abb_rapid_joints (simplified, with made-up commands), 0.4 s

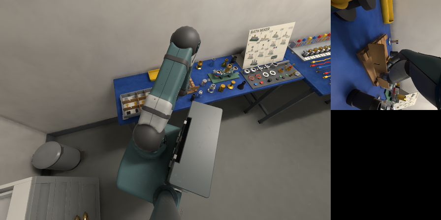R joints 96 54 121 -48 -54, -12 -526 55, -53 -37 -76, 57 -82 0, 0, tips 16 41 123, 21 55 125, 4 55 125. Torso joints 703. Base. Head -71 62. Camera -39 111 856, 15 -44 -88, -95 -33 0
MoveAbsJ [95.7,54.3,120.9,-47.7,-54.5], v10, fine, tool0;
g_MoveTo 0.0;
Set_thumb [16.2,40.5,122.8];
Set_index [21.5,54.8,124.8];
Set_middle [3.9,54.7,125.3];
Set_torso [703.2];
Set_base [0.0,0.0,0.0];
Set_head [-71.0,62.1];

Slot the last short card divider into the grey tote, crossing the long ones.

MoveAbsJ [93.0,45.1,122.9,-40.5,-54.3], v200, fine, tool0;
g_MoveTo 0.2;
Set_thumb [17.3,46.8,120.2];
Set_index [21.2,52.0,123.7];
Set_middle [4.0,52.6,124.5];
Set_head [-70.9,62.0];
